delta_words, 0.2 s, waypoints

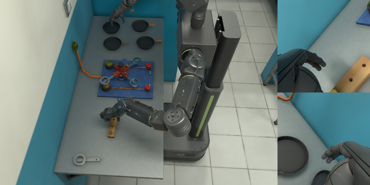R -144 1161 1444, 0 100 0, -98 0 -20, 68, tips 13 -1 105, 20 80 105, 5 80 105, -8 34 55, -18 33 50. L -147 1214 720, 1 100 0, 97 -1 -25, 69, tips 12 2 104, 20 -79 105, 5 -80 106, -9 -34 55, -18 -33 50. Base. Camera 1279, 0 81 59, 100 0 0

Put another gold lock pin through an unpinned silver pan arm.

R right 0 tipaway 0 close 1t500500500i500500500m500500500r500500500l500500500 L right 3 down 2 near 17 cw 4 open 1t499500500i500500500m500499500r500500499l500500499 B500499500
